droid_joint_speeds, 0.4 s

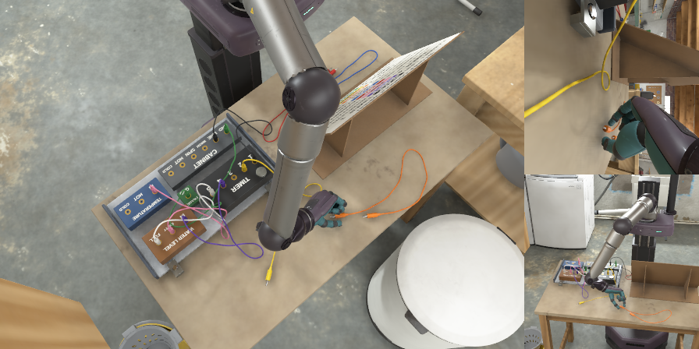R joints 20 92 -23 66 75 85 140, 508 -98 2, 54 46 -71, -60 79 6, 12, tips 14 28 124, 15 66 126, 6 44 71, -10 40 65, -22 39 59. Torso joints 862. Base. Camera 698 -431 1149, -33 20 -92, 63 78 -5

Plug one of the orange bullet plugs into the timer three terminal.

[0.00, -0.03, -0.01, 0.03, -0.01, 0.01, -0.01, 0.88, 0.000, 0.000, 0.000, 0.000, 0.000, 0.000, 0.001, -0.002, 0.005, 0.000, 0.000, 0.002, 0.000, 0.000, 0.000, 0.000, 0.000, 0.000, 0.000]
